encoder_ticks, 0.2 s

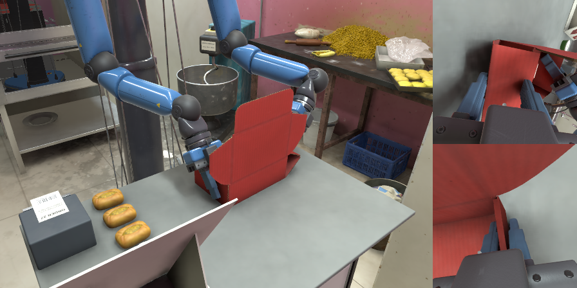R joints -18 3 84 -12 -52 21, 568 -94 63, 61 2 -79, 3 -100 0, 16. L joints 13 12 74 48 -88 -10, 534 154 98, 17 -72 -67, 3 -67 74, 51. Torso joints 845. Base. Camera 1125 -506 604, -70 51 -50, 59 81 0
1841,2085,3009,1910,1454,2284,16,2200,2189,2892,2595,1050,1940,51,845,0,0,2048

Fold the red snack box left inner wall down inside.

1837,2088,2983,1890,1481,2306,16,2136,2183,2956,2524,1054,2020,47,844,0,0,2048
